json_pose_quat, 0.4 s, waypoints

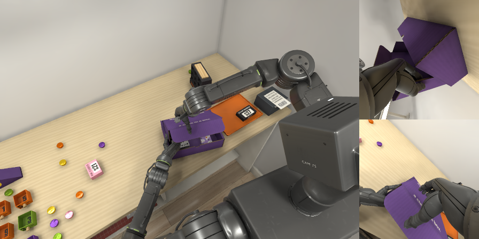R 476 96 204, -18 -2 -98, 97 14 -18, 77, tips 13 -6 104, 17 84 105, 3 84 105, -10 84 102, -23 83 89. L 515 152 107, 100 -6 4, 6 100 0, 0, tips 12 -32 103, 17 -42 104, 3 -43 104, -9 -43 100, -23 -42 91. Base. Camera 25 287 865, 57 -22 -79, -38 -92 -2
{"right": {"position": [0.476, 0.096, 0.204], "rotation": [0.061, -0.653, -0.752, 0.066], "gripper": 0.077, "thumb": [0.013, -0.006, 0.104], "index": [0.017, 0.084, 0.105], "middle": [0.003, 0.084, 0.105], "ring": [-0.010, 0.084, 0.102], "little": [-0.023, 0.083, 0.089]}, "left": {"position": [0.515, 0.152, 0.107], "rotation": [0.720, 0.022, 0.693, -0.020], "gripper": 0.000, "thumb": [0.012, -0.032, 0.103], "index": [0.017, -0.042, 0.104], "middle": [0.003, -0.043, 0.104], "ring": [-0.009, -0.043, 0.100], "little": [-0.023, -0.042, 0.091]}, "base": [0.000, 0.000, 0.000]}

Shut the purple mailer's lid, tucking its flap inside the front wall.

{"right": {"position": [0.481, 0.093, 0.192], "rotation": [0.085, -0.650, -0.750, 0.089], "index": [0.017, 0.083, 0.105], "middle": [0.003, 0.083, 0.105], "ring": [-0.010, 0.083, 0.102], "little": [-0.024, 0.083, 0.088]}, "left": {"position": [0.515, 0.151, 0.107], "rotation": [0.719, 0.021, 0.694, -0.021], "thumb": [0.016, -0.064, 0.085], "index": [0.015, -0.018, 0.088], "middle": [0.003, -0.039, 0.102], "ring": [-0.009, -0.040, 0.098], "little": [-0.023, -0.040, 0.091]}, "base": [0.000, -0.001, 0.001]}
